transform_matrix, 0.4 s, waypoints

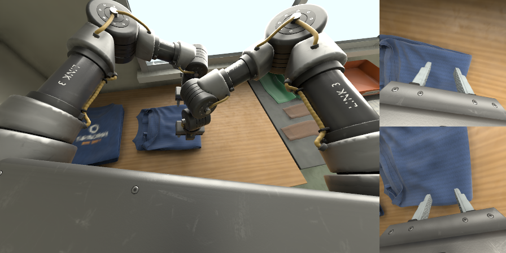R 375 51 84, 16 19 -97, 19 -97 -16, 56. L 555 81 83, 15 20 -97, 19 -97 -17, 56. Base. Head 6 60. Camera 116 8 619, 49 5 -87, 10 -99 0
right matrix: 0.970 0.187 0.155 0.375 0.156 -0.969 0.192 0.051 0.186 -0.162 -0.969 0.084; gripper: 0.056
left matrix: 0.970 0.193 0.151 0.555 0.161 -0.967 0.197 0.081 0.184 -0.167 -0.969 0.083; gripper: 0.056
base: 0.000 0.000 0.000
head: 0.101 1.051

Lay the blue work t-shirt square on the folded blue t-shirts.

right matrix: 0.967 0.197 0.163 0.384 0.166 -0.969 0.185 -0.001 0.195 -0.152 -0.969 0.064
left matrix: 0.965 0.204 0.164 0.564 0.173 -0.967 0.187 0.031 0.196 -0.152 -0.969 0.064
base: 0.000 0.000 -0.001
